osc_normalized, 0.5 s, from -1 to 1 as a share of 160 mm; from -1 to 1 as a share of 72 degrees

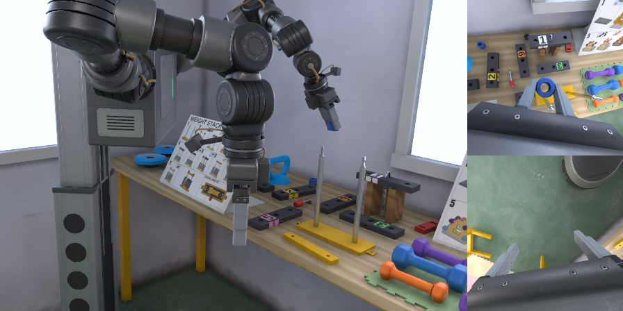R 352 -553 1014, 0 0 -100, 0 100 0, 110. L 626 56 1087, 47 18 -87, 34 -94 -1, 34. Base. Camera 347 -1238 1308, -1 97 -25, 100 2 3

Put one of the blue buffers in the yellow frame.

[0.003, 0.001, 0.002, 0.000, 0.000, 0.000, -1.00, -0.005, 0.003, -0.001, 0.000, 0.000, 0.000, 0.97, 0.000, 0.000, -0.153]
